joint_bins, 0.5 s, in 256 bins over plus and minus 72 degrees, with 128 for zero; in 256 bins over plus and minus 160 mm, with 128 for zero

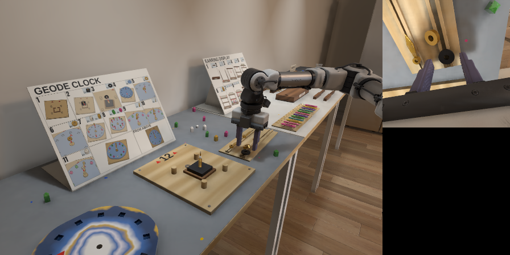R joints 52 94 -86 120 -85 91 -38, 659 55 45, 1 -1 -100, -96 -26 0, 48. Torso joints 600. Base. Camera 186 698 426, 71 -59 -38, -63 -77 1

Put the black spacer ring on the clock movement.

128 126 124 129 124 126 129 111 128 128 128 128
